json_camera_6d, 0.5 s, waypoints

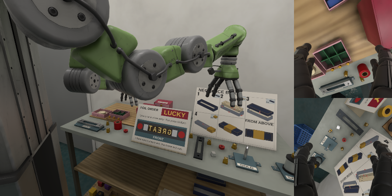R 337 2 629, -1 96 28, -28 -27 92, 126, tips 18 -74 147, 18 74 147, -18 74 147, -18 -74 147. L -139 29 1058, 0 96 28, 62 22 -75, 126, tips 18 77 145, 18 -76 145, -18 -75 146, -18 75 146. Base. Camera 456, 1 -96 -28
{"right": {"position": [0.337, 0.002, 0.629], "rotation": [-0.961, 0.068, -0.269, -0.277, -0.273, 0.921], "gripper": 0.126, "thumb": [0.018, -0.074, 0.147], "index": [0.018, 0.074, 0.147], "middle": [-0.018, 0.074, 0.147], "ring": [-0.018, -0.074, 0.147]}, "left": {"position": [-0.139, 0.029, 1.058], "rotation": [0.784, -0.168, 0.598, 0.621, 0.218, -0.753], "gripper": 0.126, "thumb": [0.018, 0.077, 0.145], "index": [0.018, -0.076, 0.145], "middle": [-0.018, -0.075, 0.146], "ring": [-0.018, 0.075, 0.146]}, "base": [0.000, 0.000, 0.000]}

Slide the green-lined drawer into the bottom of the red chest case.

{"right": {"position": [0.337, 0.002, 0.629], "rotation": [-0.961, 0.069, -0.269, -0.278, -0.272, 0.921], "gripper": 0.126, "thumb": [0.018, -0.074, 0.147], "index": [0.018, 0.074, 0.147], "middle": [-0.018, 0.074, 0.147], "ring": [-0.018, -0.074, 0.147]}, "left": {"position": [-0.200, 0.077, 1.090], "rotation": [0.414, -0.251, 0.875, 0.910, 0.127, -0.394], "gripper": 0.126, "thumb": [0.018, 0.074, 0.146], "index": [0.018, -0.074, 0.146], "middle": [-0.018, -0.074, 0.146], "ring": [-0.018, 0.074, 0.146]}, "base": [0.000, 0.000, 0.000]}
